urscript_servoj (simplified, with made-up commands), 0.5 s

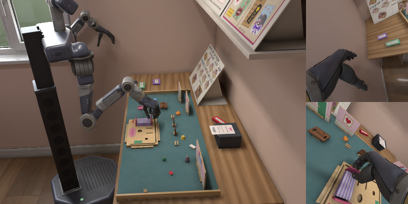R joints 93 10 -64 123 9 -90 2, 381 -371 871, -1 0 -100, 90 -43 -1, 16, tips 15 31 125, 24 62 126, 6 62 126, -10 42 59, -22 41 54. L joints 91 76 -48 119 83 -99 19, 367 368 1090, 0 0 -100, -100 0 0, 96, tips 15 12 123, 21 -106 124, 4 -106 125, -13 -107 122, -28 -104 102. Torso joints 560. Base. Camera -133 -1566 1697, 35 80 -49, 90 -42 -4
right: servoj([1.6204, 0.1710, -1.1132, 2.1495, 0.1618, -1.5759, 0.0380])
right: rq_move(214)
right: set_thumb([0.015, 0.031, 0.125])
right: set_index([0.024, 0.062, 0.126])
right: set_middle([0.006, 0.062, 0.126])
right: set_ring([-0.010, 0.042, 0.059])
right: set_little([-0.022, 0.041, 0.054])
left: servoj([1.5805, 1.3336, -0.8425, 2.0730, 1.4441, -1.7199, 0.3353])
left: rq_move(0)
left: set_thumb([0.015, 0.012, 0.123])
left: set_index([0.021, -0.106, 0.124])
left: set_middle([0.004, -0.106, 0.125])
left: set_ring([-0.013, -0.107, 0.122])
left: set_little([-0.028, -0.104, 0.102])
set_torso([0.560])
set_base([0.000, 0.000, 0.0000])

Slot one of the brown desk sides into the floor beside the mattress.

right: servoj([1.5892, 0.2220, -1.0977, 2.1634, 0.1899, -1.6109, 0.0811])
right: rq_move(210)
right: set_index([0.024, 0.063, 0.126])
right: set_middle([0.006, 0.063, 0.126])
right: set_ring([-0.010, 0.040, 0.065])
right: set_little([-0.021, 0.039, 0.059])
